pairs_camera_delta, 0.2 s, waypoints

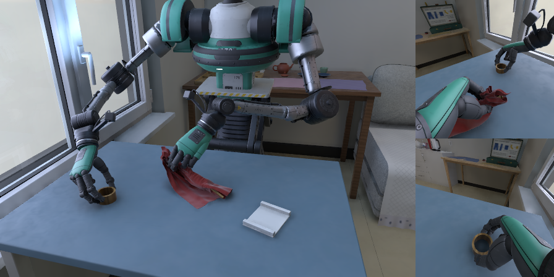R -282 148 842, 49 85 20, -30 38 -87, 45, tips 15 15 125, 24 75 125, 6 75 125, -10 40 61, -21 40 55. L -95 77 903, -41 72 55, 46 -36 81, 1, tips 15 -38 126, 25 -55 127, 7 -53 127, -10 -43 56, -22 -42 51. Base. Camera 478, -3 -92 -39

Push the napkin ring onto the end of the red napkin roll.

R: position x=+0 y=-1 z=-1 grip=-15 thumb thumb_x=+1 thumb_y=+18 thumb_z=-2 index index_x=-1 index_y=-9 index_z=-1 middle middle_x=+0 middle_y=-9 middle_z=-2 ring ring_x=+0 ring_y=+0 ring_z=-3 little little_x=+0 little_y=+0 little_z=-1 | L: position x=+0 y=+0 z=+0 grip=-1 thumb thumb_x=+1 thumb_y=-18 thumb_z=-6 index index_x=-2 index_y=+9 index_z=-3 middle middle_x=-1 middle_y=+8 middle_z=-4 ring ring_x=+0 ring_y=+0 ring_z=+0 little little_x=+1 little_y=+0 little_z=+1 | base forward=+0 left=+0 turn_left=+0.0
